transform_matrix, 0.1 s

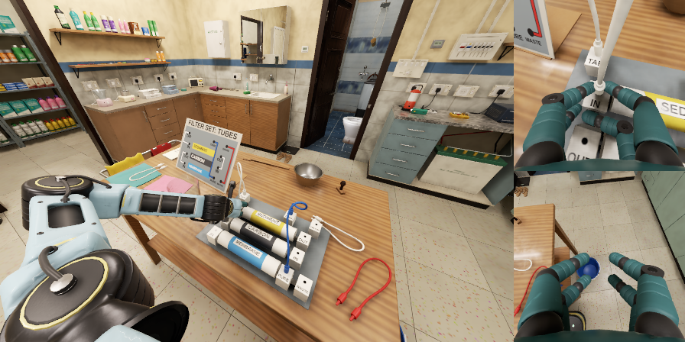R 537 -380 312, 67 -1 -74, -1 -100 0, 26, tips 18 -21 131, 19 21 131, -19 21 131, -19 -20 131. L 464 407 60, 66 25 -71, 35 -94 -1, 8, tips 19 12 130, 19 -12 130, -19 -35 131, -19 -16 115. Base. Head 37 34. Camera 121 51 570, 66 50 -56, 60 -80 0
right matrix: 0.743 -0.008 0.670 0.537 -0.004 -1.000 -0.007 -0.380 0.670 0.003 -0.743 0.312; gripper: 0.026; thumb: 0.018 -0.021 0.131; index: 0.019 0.021 0.131; middle: -0.019 0.021 0.131; ring: -0.019 -0.020 0.131
left matrix: 0.665 0.351 0.660 0.464 0.242 -0.936 0.254 0.407 0.707 -0.010 -0.707 0.060; gripper: 0.008; thumb: 0.019 0.012 0.130; index: 0.019 -0.012 0.130; middle: -0.019 -0.035 0.131; ring: -0.019 -0.016 0.115
base: 0.000 0.000 0.000
head: 0.644 0.601

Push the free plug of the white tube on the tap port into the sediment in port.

right matrix: 0.743 -0.008 0.669 0.538 -0.004 -1.000 -0.008 -0.380 0.669 0.003 -0.743 0.312; middle: -0.019 0.020 0.131; ring: -0.019 -0.021 0.131
left matrix: 0.674 0.350 0.650 0.464 0.245 -0.937 0.250 0.407 0.697 -0.009 -0.717 0.047; gripper: 0.000; thumb: 0.019 -0.011 0.119; index: 0.019 0.025 0.103; ring: -0.019 -0.017 0.115
head: 0.642 0.602
